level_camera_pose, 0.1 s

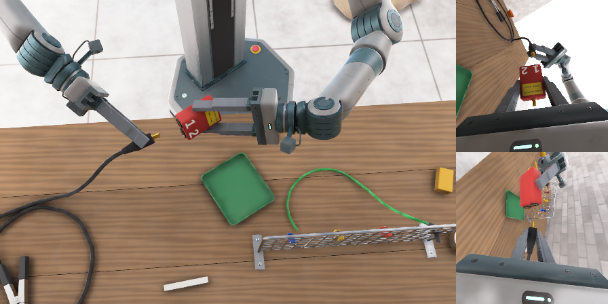R -187 738 341, 73 42 -53, 14 -86 -49, 23. L -61 750 400, -97 21 13, -17 -95 26, 60. Camera 922, -1 92 39, 100 1 0
R453685335573542447514414451023 L485687350403521513483405526060

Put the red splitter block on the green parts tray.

R452689333566554447511424436013 L487691346406534509473413541050
